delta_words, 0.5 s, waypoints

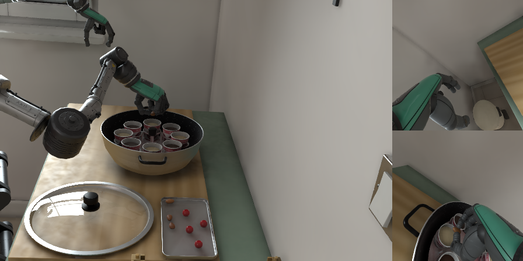R -75 619 1417, 9 99 7, 99 -10 6, 2, tips 18 34 106, 18 57 108, 6 45 65, -10 42 58, -22 41 53. L -325 530 1863, 0 100 0, -94 0 -35, 62, tips 15 -8 125, 24 -86 126, 7 -85 125, -10 -41 66, -21 -39 59. Base. Camera 744, 4 42 91, 100 -9 0

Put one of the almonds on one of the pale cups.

R down 11 away 4 tipaway 0 close 2t500503499i501496498m500500500r500500500l500500500 L near 1 close 1t500500500i500500500m500501500r500500499l500500500 B500500500
